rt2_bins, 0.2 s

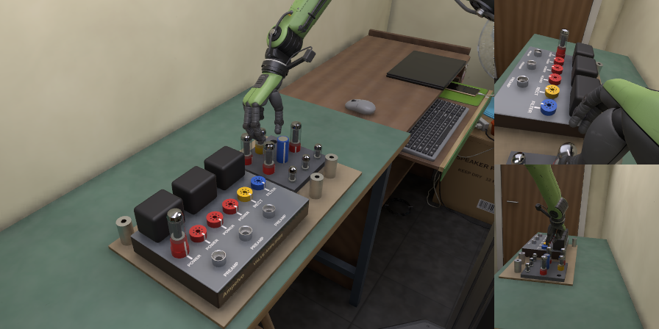R 409 -388 140, -12 29 -95, 91 41 1, 38, tips 15 20 124, 24 73 125, 7 73 125, -10 40 66. Base. Camera 635 435 653, -17 -80 -58, -98 21 -1

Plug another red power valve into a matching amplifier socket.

0 128 128 125 128 128 128 154 128 128 128 128 128 128 128 128 128 128 128 128 128 128 128
